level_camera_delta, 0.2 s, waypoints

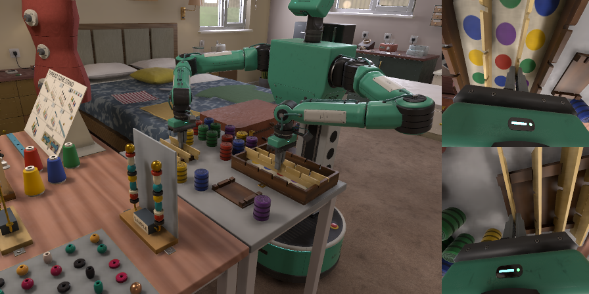R -144 553 1258, 0 100 0, -73 0 -68, 4. L 232 537 1058, -2 100 2, -74 0 -67, 4. Base. Camera 591, 1 41 91, 100 -4 0

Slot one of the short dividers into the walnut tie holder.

R501500500499500500497 L499516501499500498513 B501500500
